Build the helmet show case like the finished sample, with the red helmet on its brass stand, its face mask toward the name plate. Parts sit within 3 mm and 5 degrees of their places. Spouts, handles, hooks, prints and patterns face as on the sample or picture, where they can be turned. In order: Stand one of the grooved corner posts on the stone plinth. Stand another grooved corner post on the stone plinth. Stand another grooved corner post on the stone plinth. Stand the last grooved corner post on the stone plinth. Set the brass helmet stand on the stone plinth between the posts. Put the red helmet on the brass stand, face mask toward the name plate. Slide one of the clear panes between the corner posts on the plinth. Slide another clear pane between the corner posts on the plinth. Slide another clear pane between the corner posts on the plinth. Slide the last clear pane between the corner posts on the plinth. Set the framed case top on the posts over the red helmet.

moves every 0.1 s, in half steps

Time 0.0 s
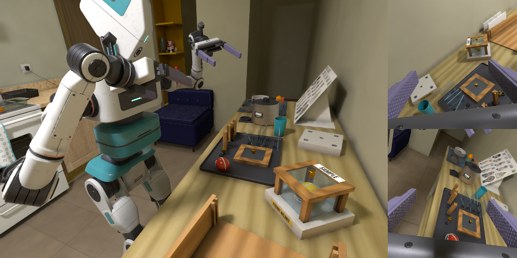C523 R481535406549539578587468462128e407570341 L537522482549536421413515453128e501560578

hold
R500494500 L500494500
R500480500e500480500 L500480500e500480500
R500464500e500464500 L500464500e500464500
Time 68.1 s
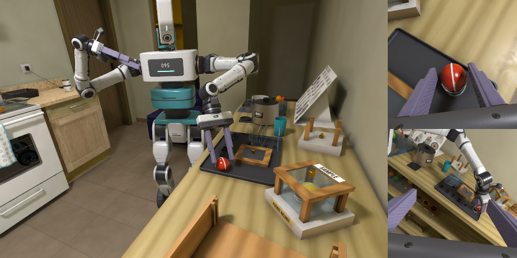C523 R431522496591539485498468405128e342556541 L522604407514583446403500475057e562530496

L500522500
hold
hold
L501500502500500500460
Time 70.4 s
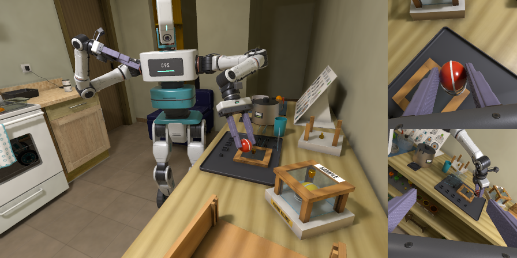C523 R431522496591539485498468405128e342556541 L547592416521583448408500462048e578526509

L601472533502482499500
L602470535500482500500
L600470536500482500500
L600472536499482498500
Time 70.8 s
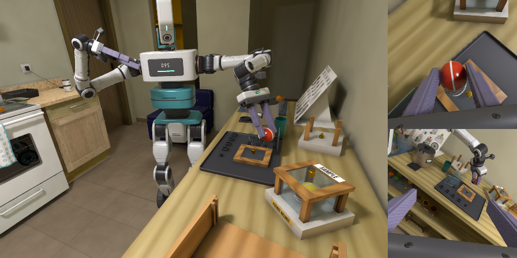C523 R431522496591539485498468405128e342556541 L569585424528583452414499450048e588527521

L600474536499482498500
L602474535502482499500
L602476535502482499500
L602478535500482500500
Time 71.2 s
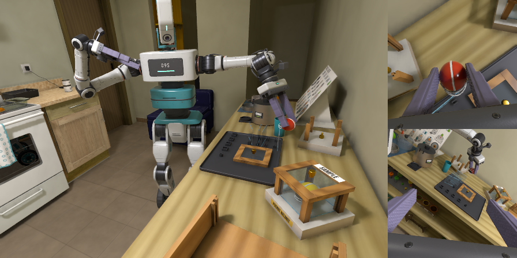C523 R431522496591539485498468405128e342556541 L591580432534583456421500438048e593529532

L603482537499482498500
L603488537499482498500
L603496539500480500500
L603506537500480500500
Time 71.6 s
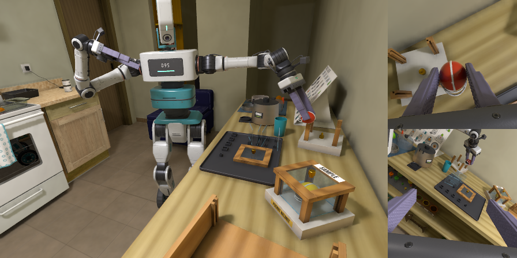C523 R431522496591539485498468405128e342556541 L614577440540583461431499428048e597532540

L600520536499482498500
L585542531501486497500
L567560524501488497500
L539560514
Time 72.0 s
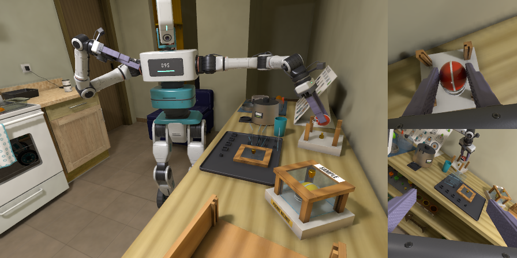C523 R431522496591539485498468405128e342556541 L633586447545583467440500420048e598534544

L516546506
L503524501498500501500
hold
hold
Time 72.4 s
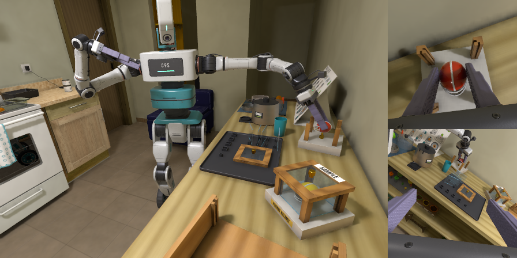C523 R431522496591539485498468405128e342556541 L635592448545583466440500420048e598534545

hold
L499512498500498500500
L499520498
L500514500
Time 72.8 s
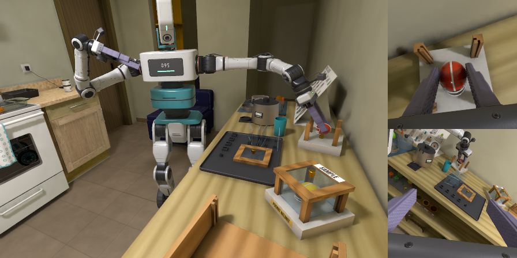C523 R431522496591539485498468405128e342556541 L635595447545583467441500419048e598534544

hold
hold
L500500500
L500502500
L500510500
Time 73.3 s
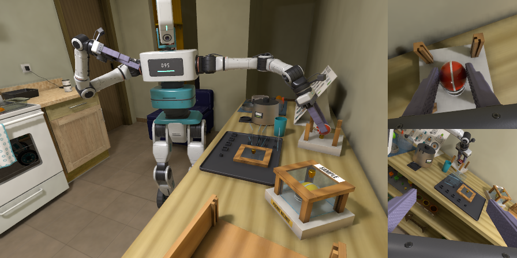C523 R431522496591539485498468405128e342556541 L635595447545583467441500419048e598534545

L500518500
L500514500
hold
hold
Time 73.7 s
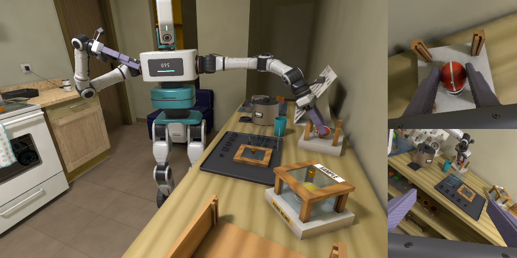C523 R431522496591539485498468405128e342556541 L635597447546582467441500419048e598534544

hold
hold
L500502500503500501510
hold
hold
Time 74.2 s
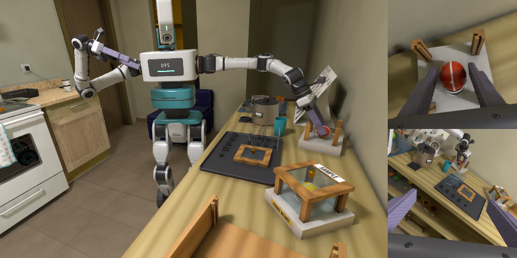C523 R431522496591539485498468405128e342556541 L635598448545583468441501419059e598534544

hold
hold
hold
L499474498
L497450499
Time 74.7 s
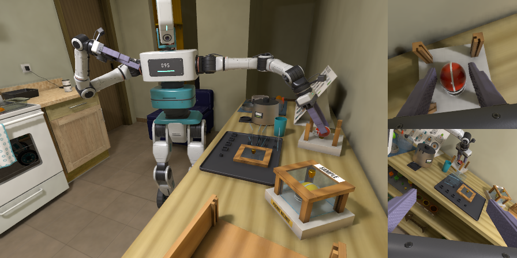C523 R431522496591539485498468405128e342556541 L635594447545583467441501419058e598534544

L492436506500506500500
L479434511500514500500
L455446521501532502500
L431462531502548504500
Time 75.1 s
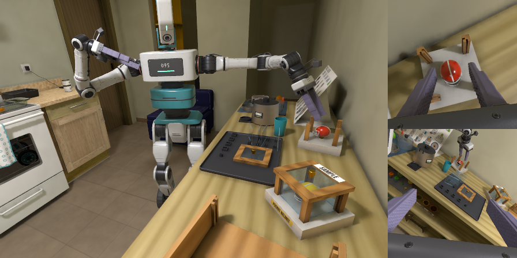C523 R431522496591539485498468405128e342556541 L627581451538583460428500431058e599535550

L417480540503558503500
L409492543503562501500e502528571
L406500544503564503500
L404504545505564502500
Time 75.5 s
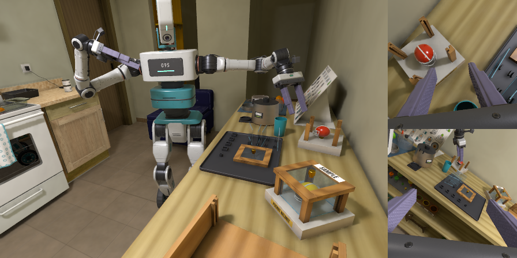C523 R431522496591539485498468405128e342556541 L608579460516585449404501471058e600540566

L405504547505564502500
L404504549505564502500e493522540
L404506551505564502500
L406508551505564502500
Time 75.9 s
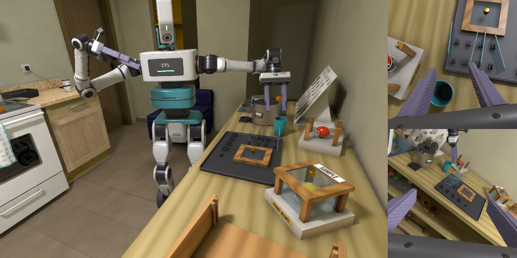C523 R431522496591539485498468405128e342556541 L587580471491586450402501519058e598544576

L414508547504560500500
L423510544504552500500e497510512
L444512532503538501500e497508503
L467512520503524501500e499504503
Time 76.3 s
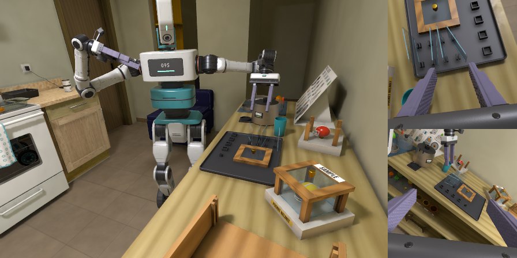C523 R431522496591539485498468405128e342556541 L573582480476587458414501551058e597546579

L484508509
hold
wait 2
L500500500
B501500500
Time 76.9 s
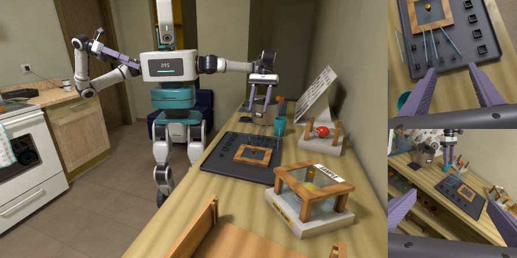C523 R431522496591539485498468405128e342556541 L571583480475588459415500553058e597546579

B507500503
B519500509
B533500515
B544501520
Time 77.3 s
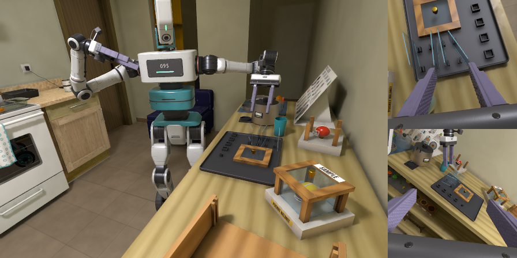C523 R432522485591539487501467405128e342556530 L573582474476587458413500550058e596546575

L501502497 B553501525
B559502528
B561502528
B559502527
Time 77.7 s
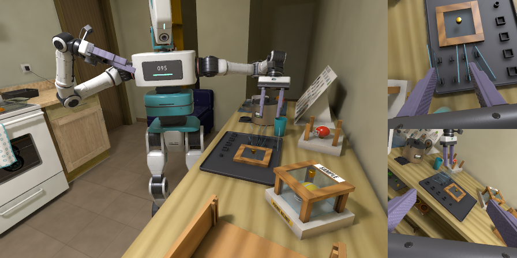C523 R438522457592540495509468406128e344556495 L579583457480588456409500543058e593546561

B555501526
B547501522
B537501517
L499498503500502500500 B525500512
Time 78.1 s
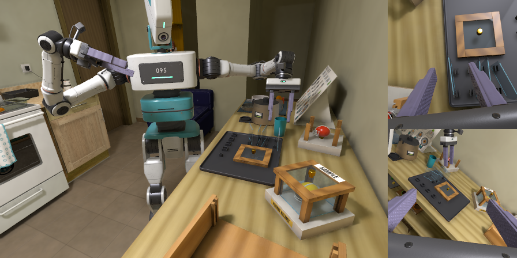C523 R443522436592540501515468407128e348556466 L585583445482588455407500537058e592546548

L499498503 B512500506
hold
hold
hold
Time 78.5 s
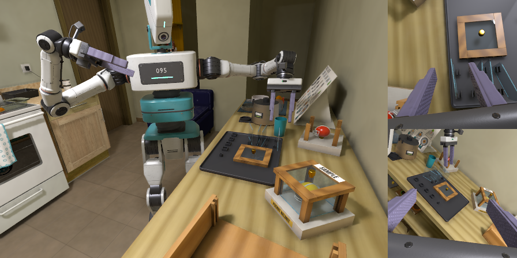C523 R444522435592539502516467407128e348556461 L585582445482588455407500537058e592546546

hold
hold
hold
L503516501500500500464
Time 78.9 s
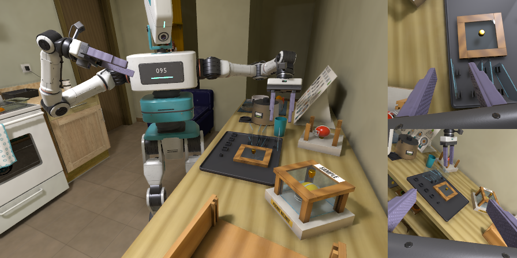C523 R444522435592539502516468407128e348556462 L585583445482588455407500537058e592546547

L503530501
L503532501
L503526501
L500514500
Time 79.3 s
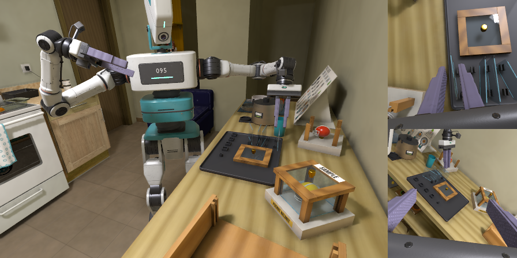C523 R444522434592539502516468407128e348556461 L585589445482588455407500537022e591546548

L500504500
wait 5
L501500502
hold
hold
